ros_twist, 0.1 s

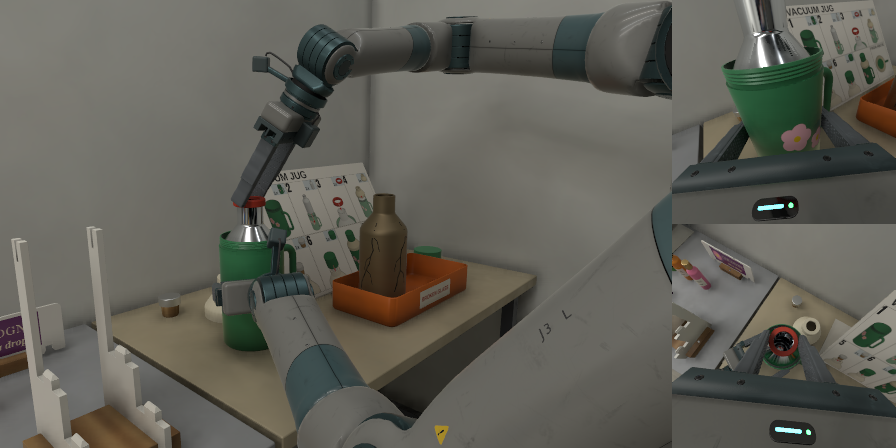R 693 -242 259, 53 0 -85, 0 -100 0, 53. L 705 -258 91, 59 -77 -24, -80 -61 0, 109. Camera 295 502 387, 31 -93 -21, -95 -31 0

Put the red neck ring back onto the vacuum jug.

right_twist: {linear: {x: 0.002, y: 0.002, z: -0.004}, angular: {x: 0.00, y: 0.00, z: 0.00}}
right_gripper: {position: 0.043}
left_twist: {linear: {x: 0.000, y: 0.000, z: 0.000}, angular: {x: 0.00, y: 0.00, z: 0.00}}
left_gripper: {position: 0.099}
